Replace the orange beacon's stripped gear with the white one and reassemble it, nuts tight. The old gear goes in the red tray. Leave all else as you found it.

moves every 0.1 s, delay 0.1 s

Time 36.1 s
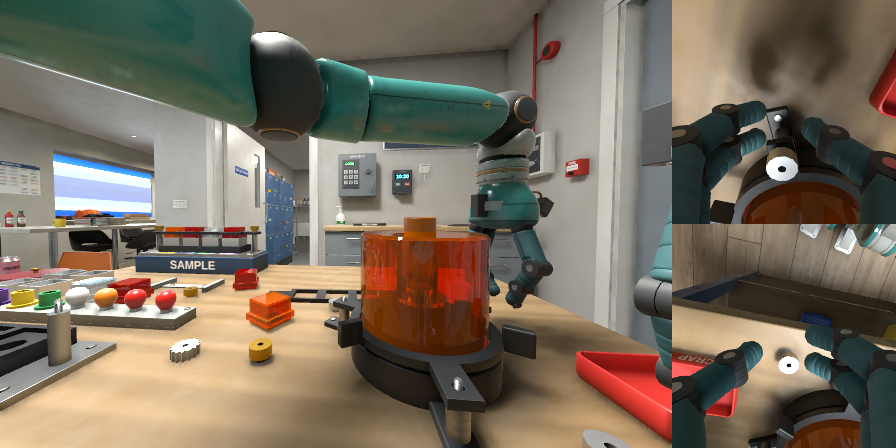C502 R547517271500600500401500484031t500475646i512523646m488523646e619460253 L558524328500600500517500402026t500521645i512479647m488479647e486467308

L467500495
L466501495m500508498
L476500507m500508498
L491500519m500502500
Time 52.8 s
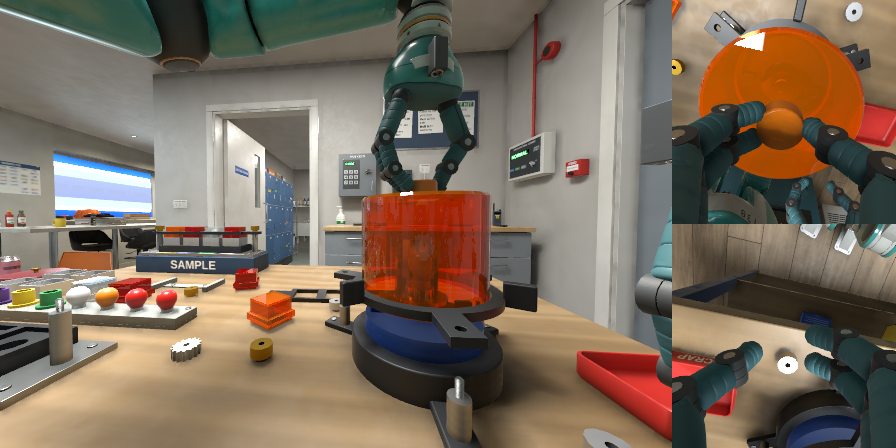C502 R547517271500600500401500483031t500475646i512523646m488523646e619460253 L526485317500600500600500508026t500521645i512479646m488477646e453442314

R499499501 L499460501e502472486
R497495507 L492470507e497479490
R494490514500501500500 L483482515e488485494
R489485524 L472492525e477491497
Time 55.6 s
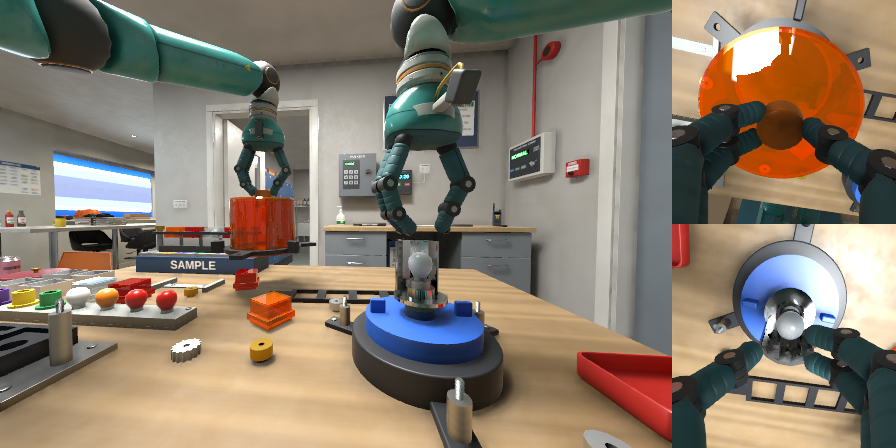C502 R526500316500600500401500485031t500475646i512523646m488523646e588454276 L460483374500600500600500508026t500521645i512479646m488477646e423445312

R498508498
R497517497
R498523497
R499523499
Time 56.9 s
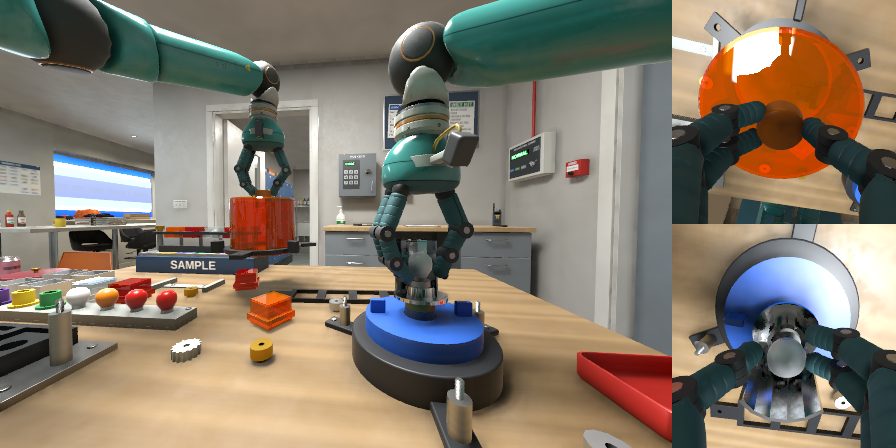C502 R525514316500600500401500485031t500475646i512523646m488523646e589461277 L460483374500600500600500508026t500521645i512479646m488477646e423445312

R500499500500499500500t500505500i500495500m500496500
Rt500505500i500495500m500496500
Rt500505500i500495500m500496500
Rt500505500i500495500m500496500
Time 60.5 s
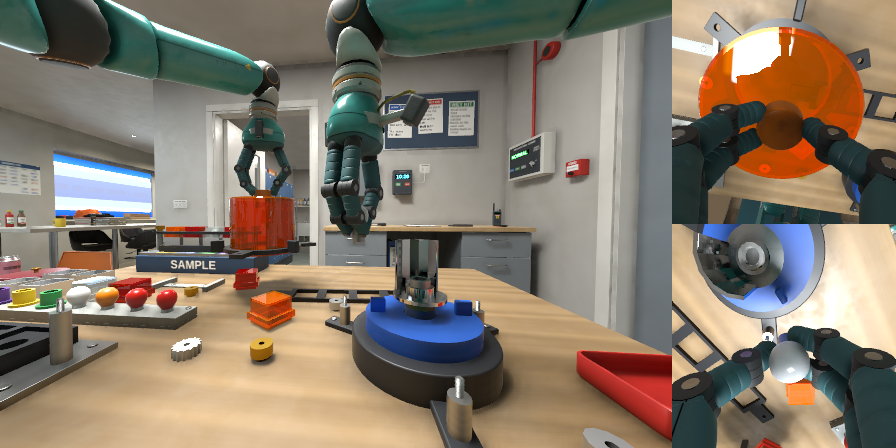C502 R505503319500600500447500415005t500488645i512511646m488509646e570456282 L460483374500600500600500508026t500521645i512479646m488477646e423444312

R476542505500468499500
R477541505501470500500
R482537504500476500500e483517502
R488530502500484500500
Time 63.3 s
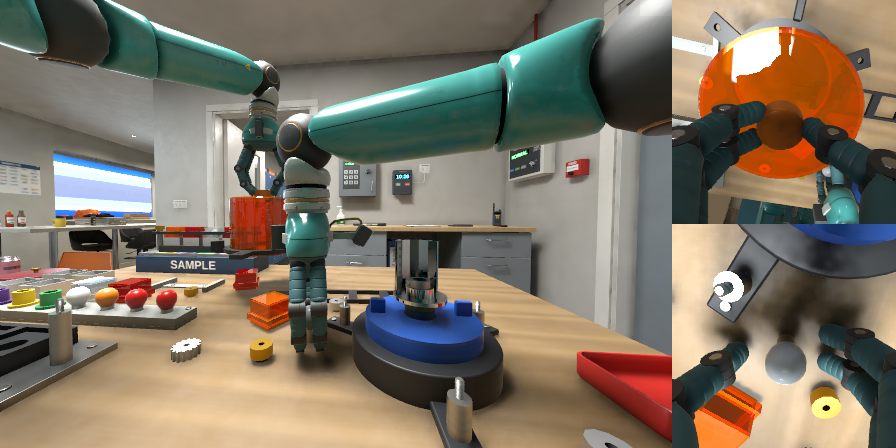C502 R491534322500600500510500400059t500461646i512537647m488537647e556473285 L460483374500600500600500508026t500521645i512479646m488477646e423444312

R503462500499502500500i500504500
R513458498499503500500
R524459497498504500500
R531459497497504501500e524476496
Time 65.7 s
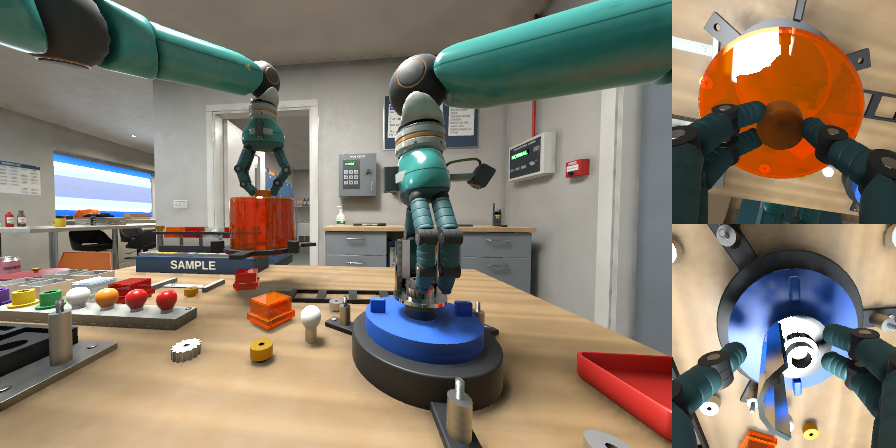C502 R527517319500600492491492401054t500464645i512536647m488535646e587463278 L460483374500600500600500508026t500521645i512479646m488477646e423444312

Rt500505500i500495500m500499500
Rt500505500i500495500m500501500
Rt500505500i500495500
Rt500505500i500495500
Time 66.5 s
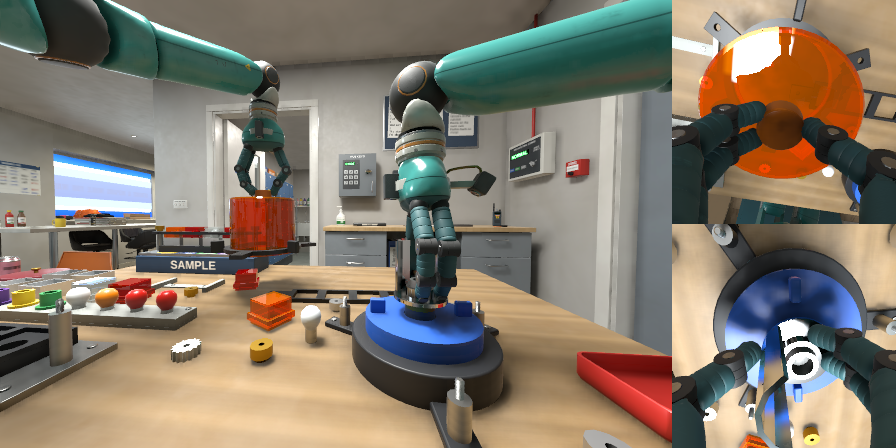C502 R527518318500600492491492401038t500475646i512525647m488535646e587465278 L460483374500600500600500508026t500521645i512479646m488477646e423444312

Rt500502499i500499499m500498500
R500500500t500506498i500497499m500496500
Rt500510497i500496498m500494499
Rt500505499i500498500m500496500
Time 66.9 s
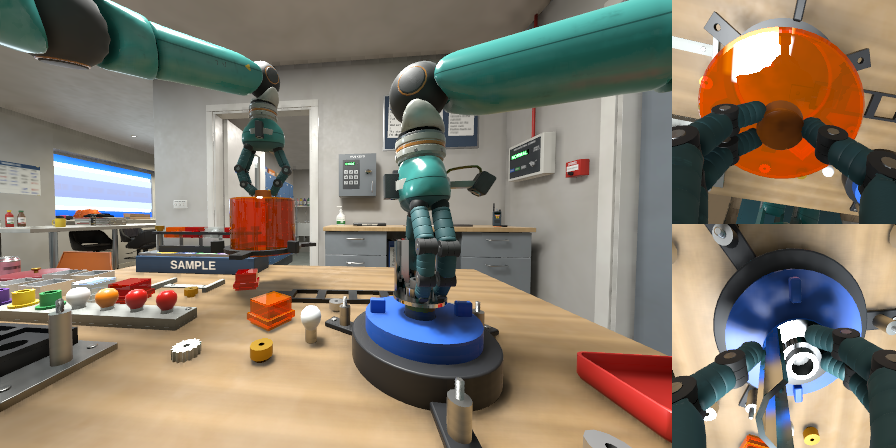C502 R527518318500600492491492401035t500476645i512523646m488535647e587465278 L460483374500600500600500508026t500521645i512479646m488477646e423444312

Rt500505499i500497499m500495499
Rm500494499
Rt500506498i500497499
Rm500494499
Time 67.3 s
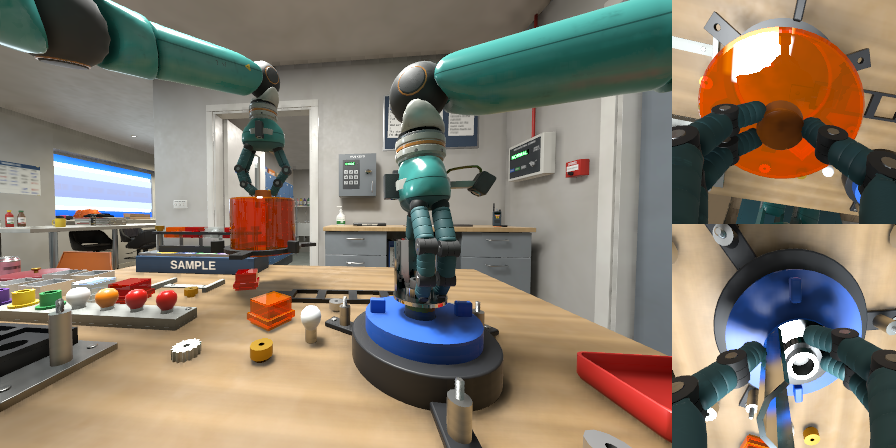C502 R527518318500600492491492401034t500477645i512522646m488534646e587465278 L460483374500600500600500508026t500521645i512479646m488477646e423444312

Rt500505499i500498500m500495500
R500500500500499500500t500501500i500499500m500498500
Rt500499500i500501500m500501500
R499500500t500498500i500502500m500502500
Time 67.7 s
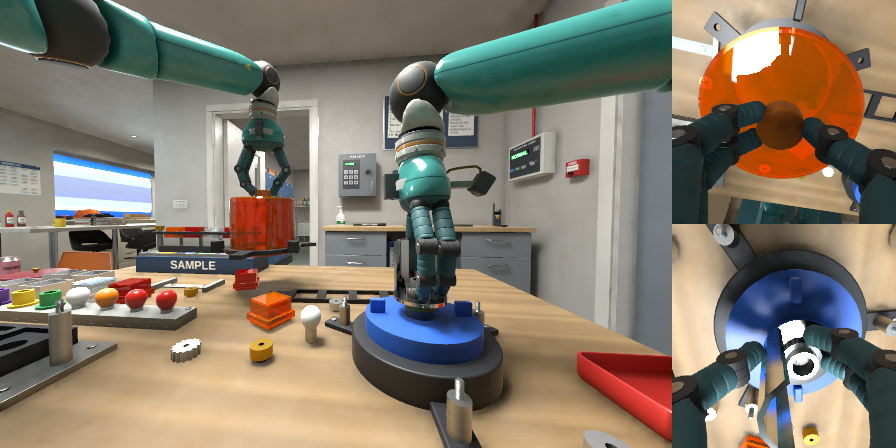C502 R527518318500600492492492401035t500476645i512522646m488535647e587465278 L460483374500600500600500508026t500521645i512479646m488477646e423444312

R497499500t500497500i500504500m500503500
R496499500t500496500i500505500m500504500
R496499500500501500500t500491500i500510500m500504500
Ri500510500m500501500
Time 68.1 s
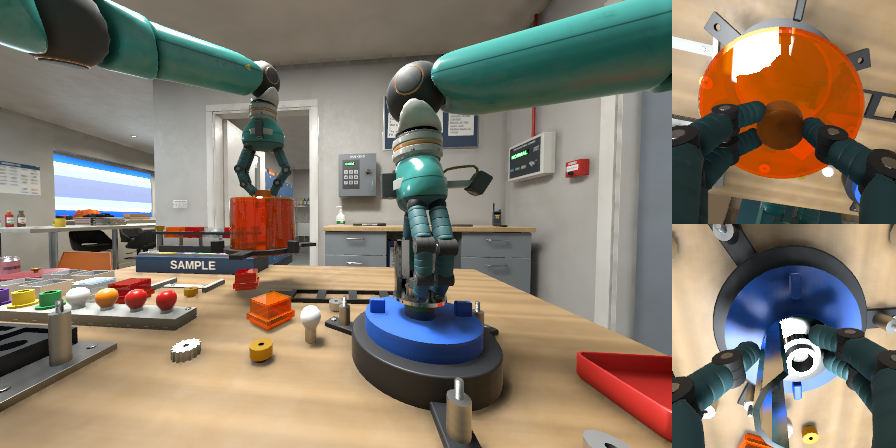C502 R526518318500600491492491401043t500472645i512527646m488538647e586465279 L460483374500600500600500508026t500521645i512479646m488477646e423444312

Rt500495500i500508500m500497500
Ri500502500m500495500
Ri500499500m500494500
Rt500504500i500496500m500496500
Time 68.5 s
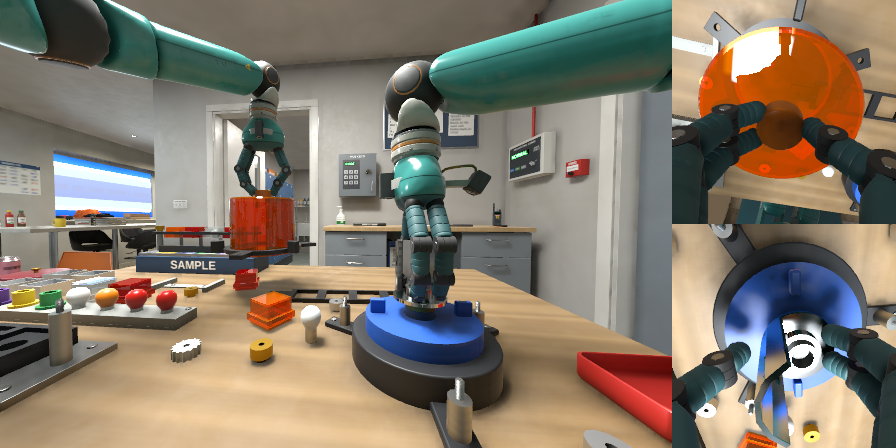C502 R525518318500600491491491401052t500466645i512535646m488536647e586465279 L460483374500600500600500508026t500521645i512479646m488477646e423444312

R500500500500499500500t500505500i500495500m500495500e500497500
Rt500505500m500495500e500497500
R500500500500499501500t500505500i500496500m500499500
Rt500505500i500496500
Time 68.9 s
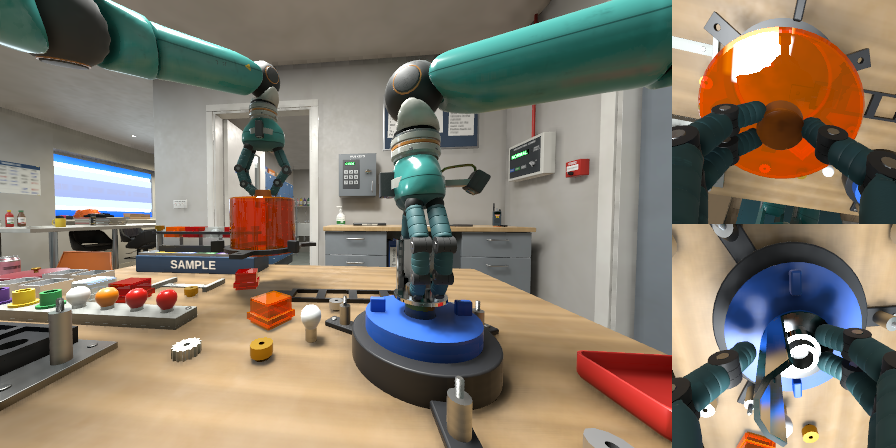C502 R525518318500600491492491401043t500471646i512530646m488532647e586464279 L460483374500600500600500508026t500521645i512479646m488477646e423444312

R500500500500501500500t500505500i500496500m500501500
Rt500505500i500501500
R500500500t500502499i500499500m500497499
Rt500505498i500495499m500494499
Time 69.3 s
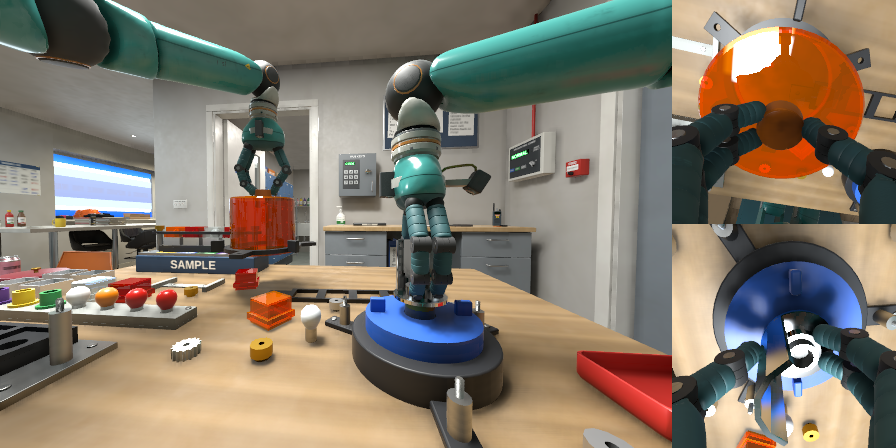C502 R525518319499600491491491401039t500475646i512530647m488533647e586464279 L460483374500600500600500508026t500521645i512479646m488477646e423444312

Rt500507497i500491498m500491498
Rt500505498i500494499m500495499
R500499500
R500491500t500505499
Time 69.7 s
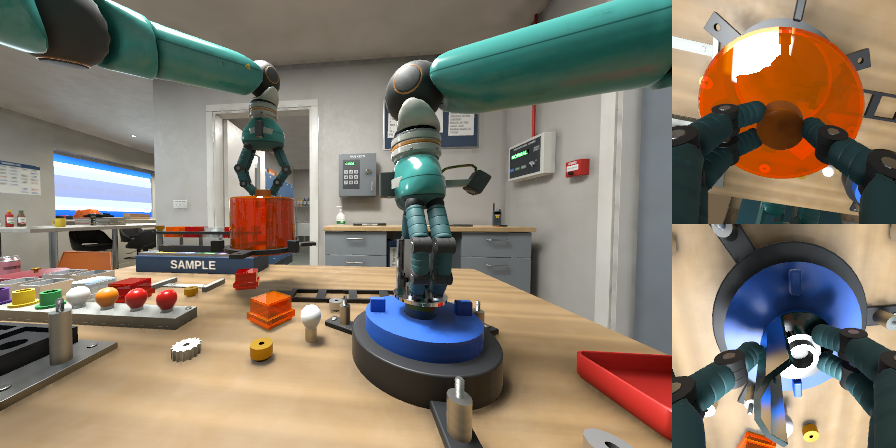C502 R525518318499600491491491401037t500475645i512528646m488532646e586464279 L460483374500600500600500508026t500521645i512479646m488477646e423444312

R500482500i500496499
R499477499500501500500
R496478498500503500500
R486485493500509500500
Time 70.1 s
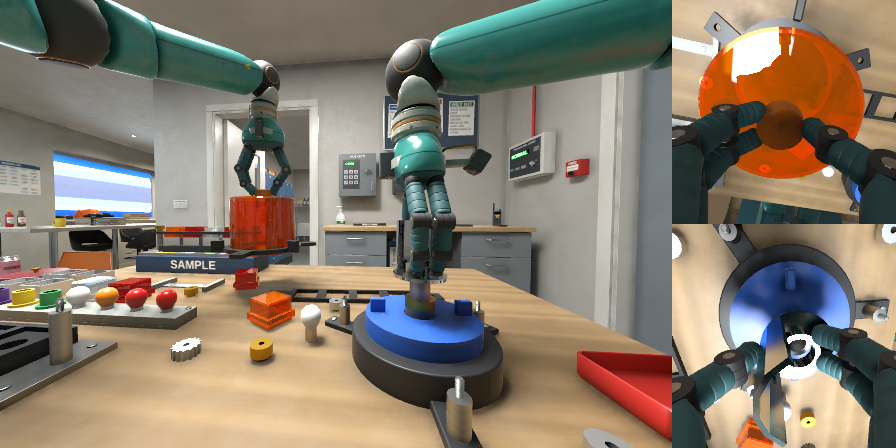C502 R525510318499600491490491401038t500475645i512528646m488532646e586461279 L460483374500600500600500508026t500521645i512479646m488477646e423444312

R476493488501515500500
R464499482501522500500e485494504
R457504478501527500500e478492506
R454512477501528500500
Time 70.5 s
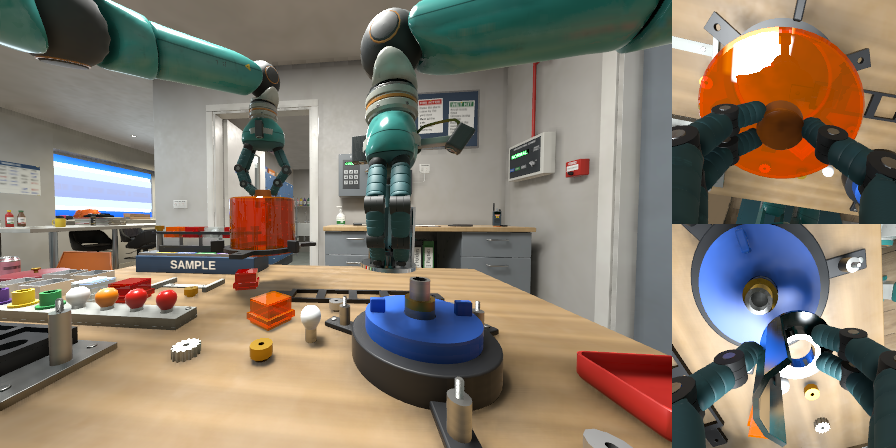C502 R513508312497600492465492407038t500475645i512528646m488532646e581458280 L460483374500600500600500508026t500521645i512479646m488477646e423444312

R456519478501528501500t500507498i500495499m500495499
R459526479500527501500t500508498i500494499m500494499
R463531481500524501500
R469535484500520501500t500508498i500493499m500493499
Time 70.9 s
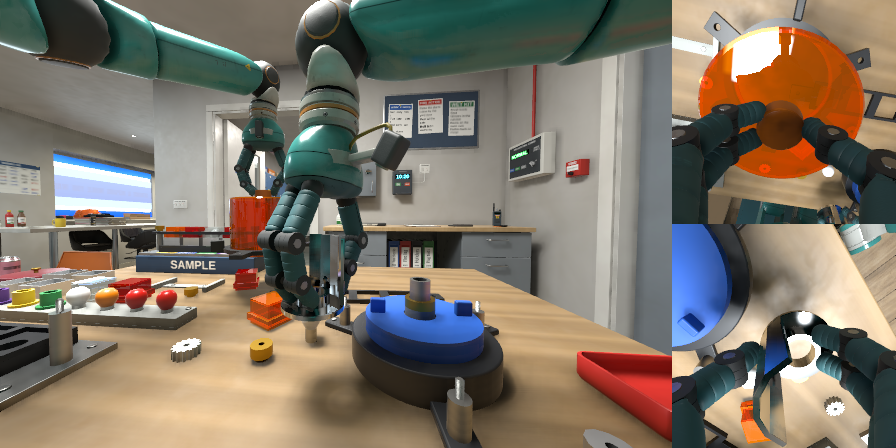C502 R495517303495600494432492428037t500475645i512528646m488532646e571459283 L460483374500600500600500508026t500521645i512479646m488477646e423444312

R477534488500515501500e484515504
R487528493500509501500t500507498i500494499m500494499e491511502
R493521497500505501500t500508498
R497517499t500506499i500496499m500496500
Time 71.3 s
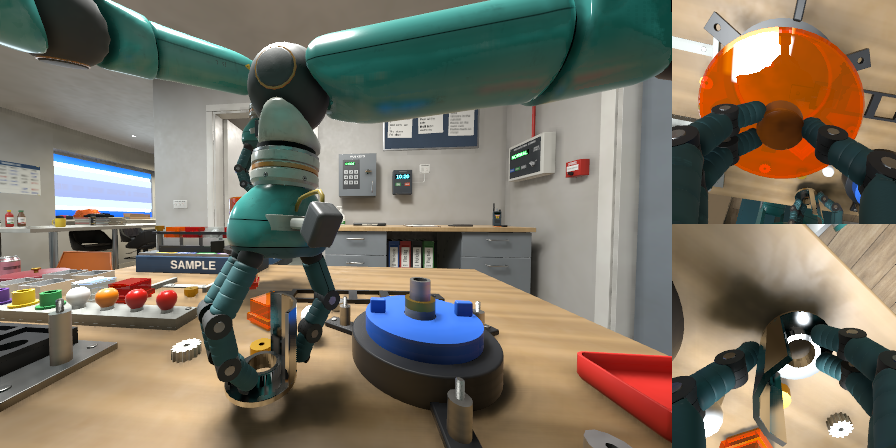C502 R486530298493600495419491442037t500475645i512528646m488531646e564465284 L460483374500600500600500508026t500521645i512479646m488477646e423444312

R500515499
R500509500
Rt500506498m500495499 Lt500481493i500517494m500518494
Rt500507498i500495499m500494499
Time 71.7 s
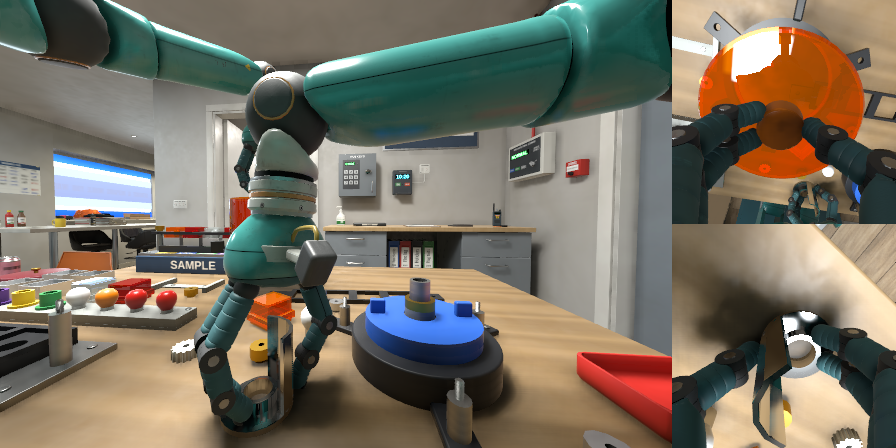C502 R485535298493600495418491443037t500475646i512528646m488532647e563469285 L460483374500600500600500508026t500521645i512479646m488477646e423444312

Ri500494499
Rt500508498i500493499m500493499
hold
R500500500
hold
hold
hold
R500500500
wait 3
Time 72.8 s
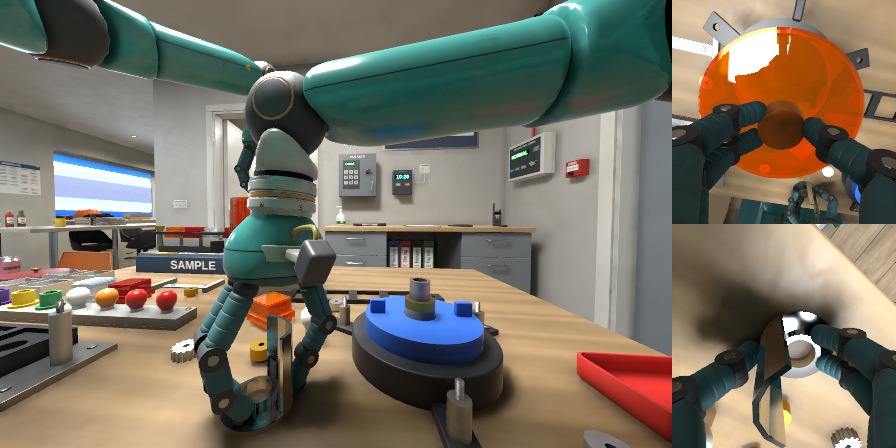C502 R485535298493600495418491443037t500475645i512527646m488531647e563469285 L460483374500600500600500508026t500521645i512480646m488478646e423444312

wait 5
Rt500505498i500496499m500496499
R501501500500499500500t500501500i500499500m500499500
Rt500499500i500501500m500501500
Rt500497500i500503500m500503500
R500497499t500496500i500504500m500504500
R500491499t500490500i500507500m500507500
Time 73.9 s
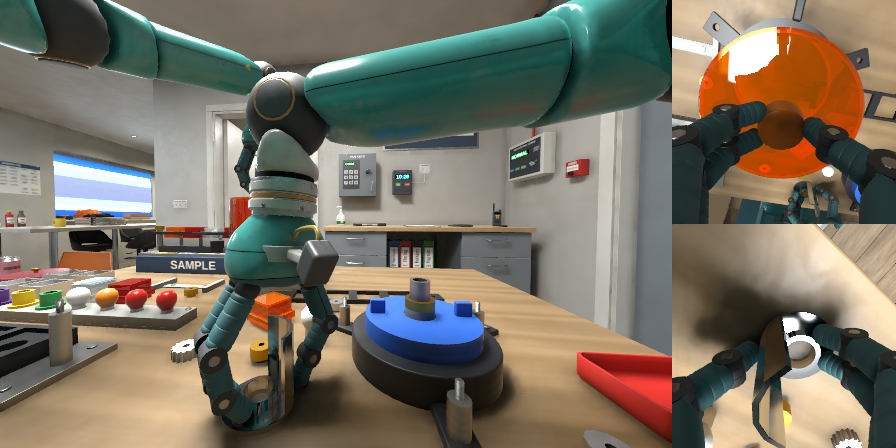C502 R486535298493600495419491442040t500473646i512529647m488533647e563469285 L460483374500600500600500508026t500521645i512480646m488478646e423444312

R500484500t500483500i500515500m500514500
R499480500t500477500i500521500m500521500
R499477500t500474500i500526500m500525500
R500475500500501500500t500473500i500527500m500526500
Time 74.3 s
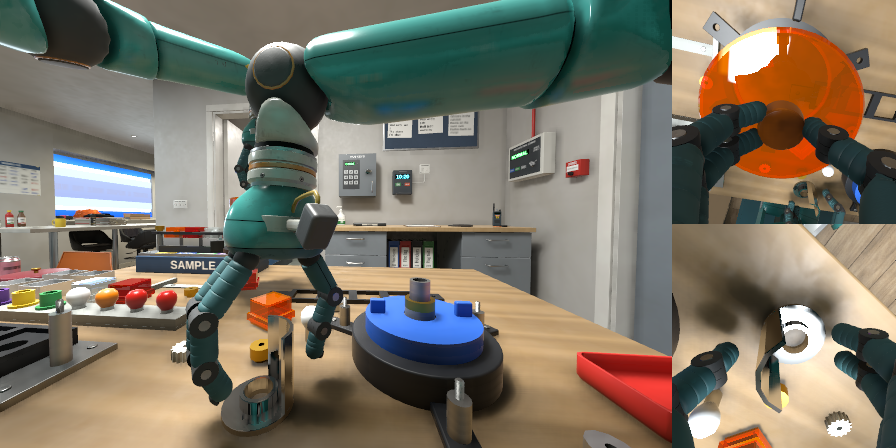C502 R485528298493600495419491442078t500453646i512547647m488550647e563466284 L460483374500600500600500508026t500521645i512480646m488478646e423444312

R501476500t500476499i500520500m500519499
R502479501500499500500t500485499i500514499m500511499
R506484503500496499500
R511488505501494499500t500498500
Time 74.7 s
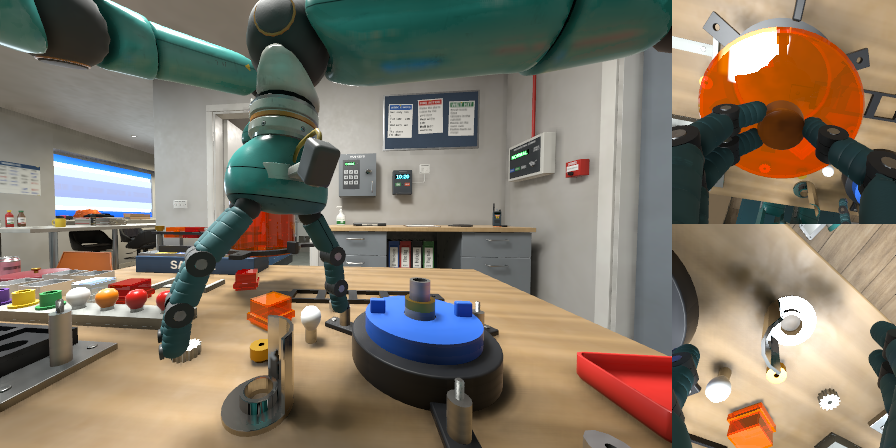C502 R486519298493600495419491442126t500426645i512572647m488574646e564461284 L460483374500600500600500508026t500521645i512480646m488478646e423444312

R516490507501490500500
R521492509501487499500
R525495511501484499500e518495496
R527497512502482499500e519498496
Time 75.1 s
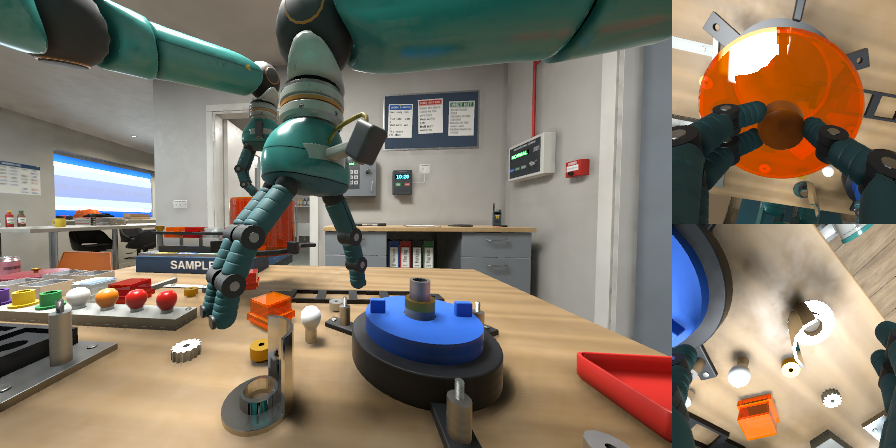C502 R494515302494600496430493429126t500425645i512574646m488574646e568459283 L460483374500600500600500508026t500521645i512480646m488478646e423444312

R528498512502482499500e519501496
R529500513501482499500e520502495
R529500513501482499500
R529500513501482498500
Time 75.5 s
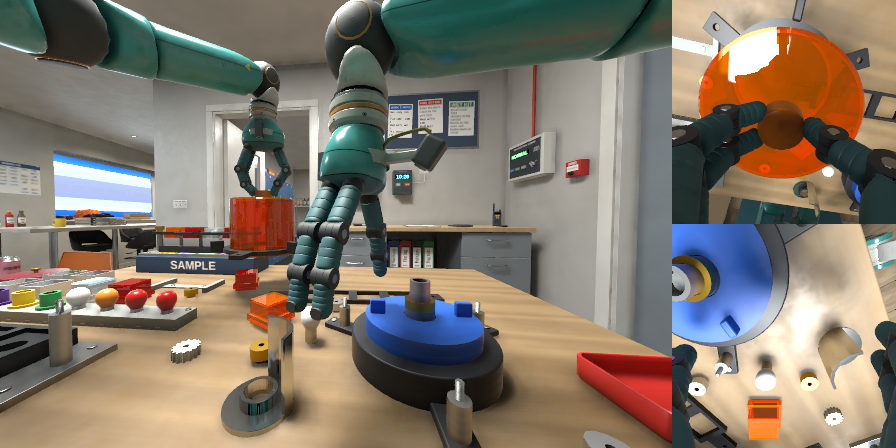C502 R506514308496600497451496413126t500425645i512574646m488574646e577459281 L460483374500600500600500508026t500521645i512480646m488478646e423444312

R529500512501482498500
R528501512501482498500
R525503511501484499500
R522505510501486499500
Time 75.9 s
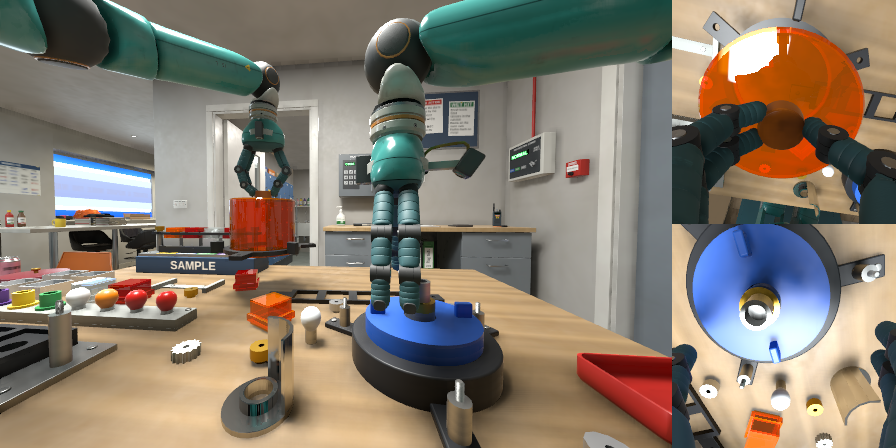C502 R518515313499600499476498403126t500425645i512574646m488574646e584460279 L460484374500600500600500508026t500521645i512480646m488478646e423444312

R518507508501489499500
R512508505501492499500
R507508503500496499500
R503507501500498499500
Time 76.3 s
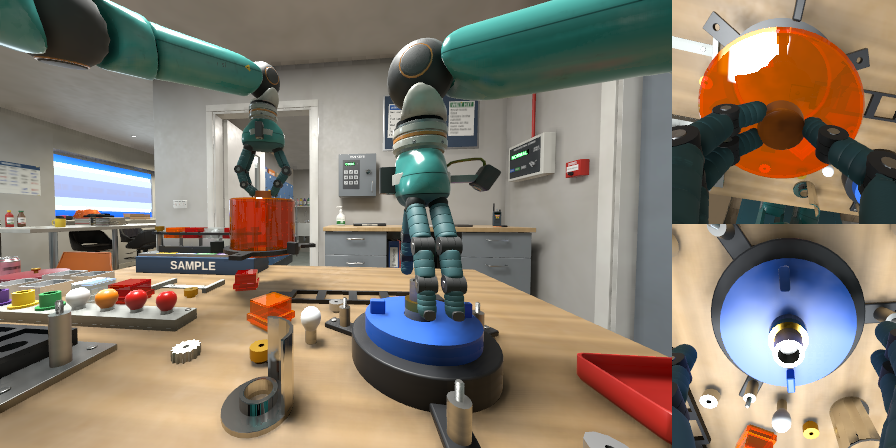C502 R525518316500600500490500400126t500425645i512574646m488574646e589462277 L460483374500600500600500508026t500521645i512480646m488478646e423444312

R500504500
hold
R500500500
hold
R500501500
R499506498
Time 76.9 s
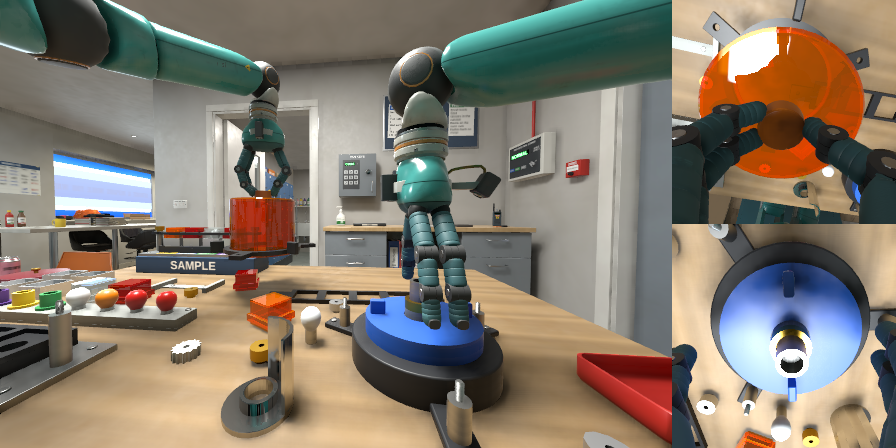C502 R525519317500600500491500400126t500425645i512574646m488574646e589463277 L460483374500600500600500508026t500521645i512480646m488478646e423444312

R498511497
R498514498
R499515499
R500514499
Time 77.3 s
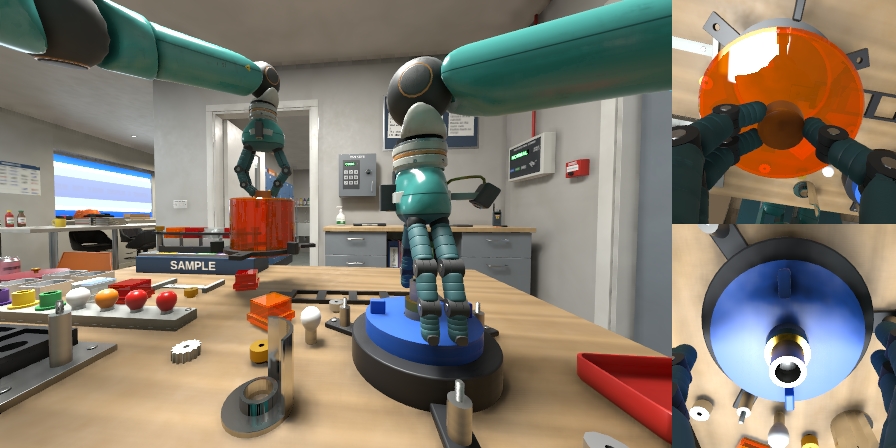C502 R525523316500600500491500400126t500425645i512574646m488574646e589466278 L460483374500600500600500508026t500521645i512480646m488478646e423444312

R500511499
R500506500
R500502500
hold
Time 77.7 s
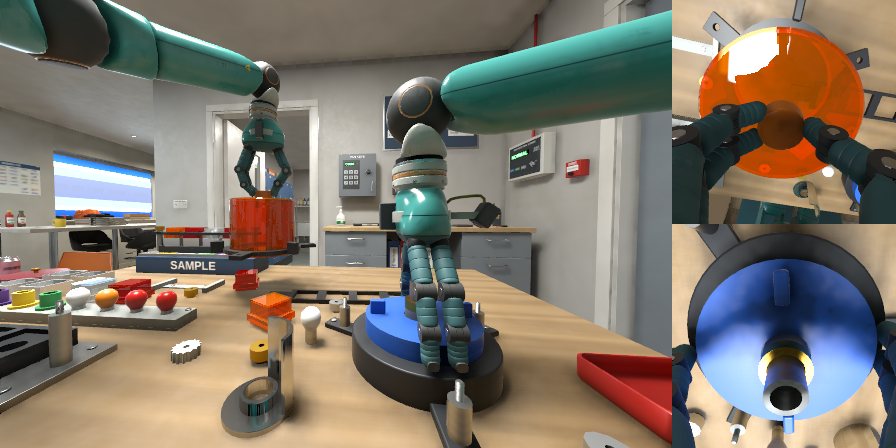C502 R525528316500600500491500400126t500425645i512574646m488574646e589468278 L460483374500600500600500508026t500521645i512480646m488478646e423444312

hold
Rt500505500i500494500m500494500
hold
Rt500505500i500495500m500495500
R500500500t500500501i500499500m500499500
Rt500505502i500496501m500497501
Rt500510503i500493502m500493502
